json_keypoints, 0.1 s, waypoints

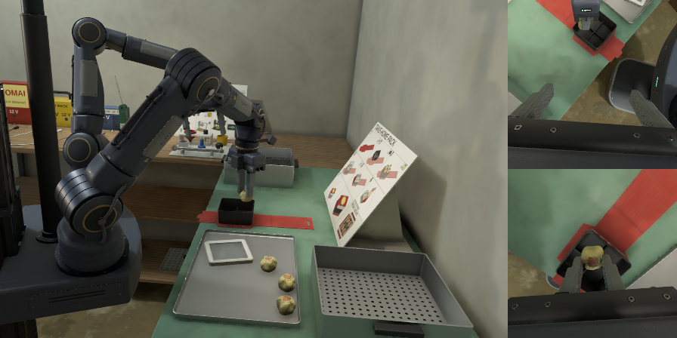R 479 -13 81, 0 0 -100, 36 -93 1, 27. L 410 175 214, 10 -46 -88, -98 -21 0, 110. Base. Camera 79 -1072 507, 35 89 -30, 93 -36 5
{"right": {"points": [478.7, -12.7, 201.2, 470.6, 9.0, 81.1, 487.7, -35.2, 81.4]}, "left": {"points": [398.0, 230.8, 319.8, 345.9, 162.0, 214.0, 473.1, 188.7, 213.9]}, "base": [0.0, 0.0, 0.000]}

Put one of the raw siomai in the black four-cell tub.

{"right": {"points": [477.8, -11.8, 181.9, 469.7, 9.2, 61.8, 486.7, -34.0, 62.1]}, "left": {"points": [397.3, 230.0, 320.0, 346.2, 161.3, 213.7, 473.1, 189.2, 214.1]}}
